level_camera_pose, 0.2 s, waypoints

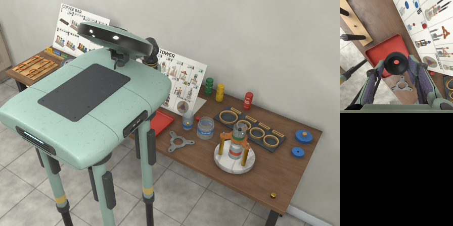R -76 1072 1392, -1 100 0, 90 0 45, 56. Base. Camera 1253, 1 66 75, 100 -2 0
R481768598499600500590500545056 B500500500

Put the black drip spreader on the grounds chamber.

R494764588500600500590500545049
